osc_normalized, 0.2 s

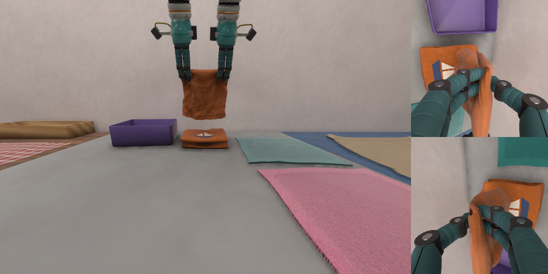R 699 -58 240, 50 1 -87, -87 -1 -50, 2, tips 0 -15 146, 12 4 147, -12 5 147. L 692 68 241, 49 0 -87, 87 1 49, 3, tips 0 17 145, 12 -2 147, -12 -4 146. Base. Head 0 14. Camera 188 0 153, 97 0 -25, 0 -100 0

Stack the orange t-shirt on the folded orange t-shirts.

[0.161, 0.001, -0.011, -0.001, -0.076, 0.000, 1.00, 0.000, 0.000, 0.000, 0.000, 0.000, 0.000, 0.000, 0.000, 0.000, 0.157, 0.000, -0.011, 0.006, -0.081, 0.013, 1.00, 0.000, 0.000, 0.000, 0.000, 0.000, 0.000, 0.000, 0.000, 0.000, 0.000, 0.000, 0.000, 0.000, 0.000]
